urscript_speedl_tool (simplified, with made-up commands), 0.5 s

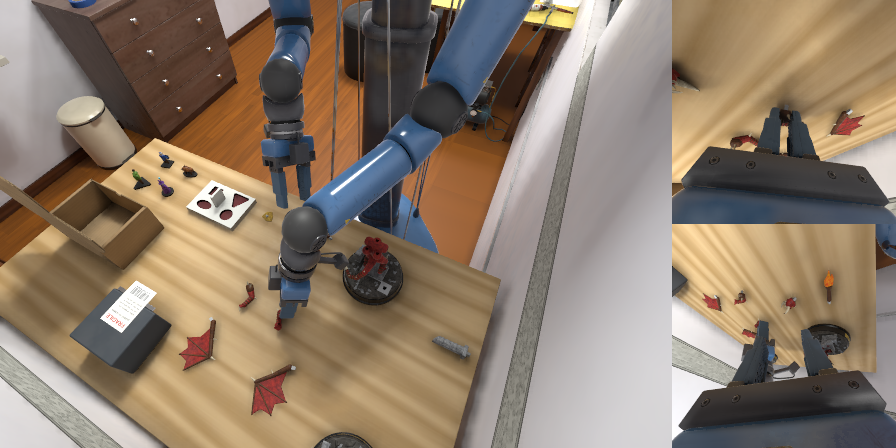R -110 531 430, 2 83 -56, 72 37 58, 48. L -128 654 240, -26 93 -24, 16 -21 -97, 15. Base. Camera 687, -3 83 56, 100 4 0

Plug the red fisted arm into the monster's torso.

right: speedl(in_tool([0.000, 0.000, 0.000, 0.00, 0.00, 0.00]), a=5)
right: rq_move(126)
left: speedl(in_tool([0.040, 0.038, -0.082, 0.14, 0.15, -0.80]), a=5)
left: rq_move(254)
set_base([0.000, 0.000, 0.000])
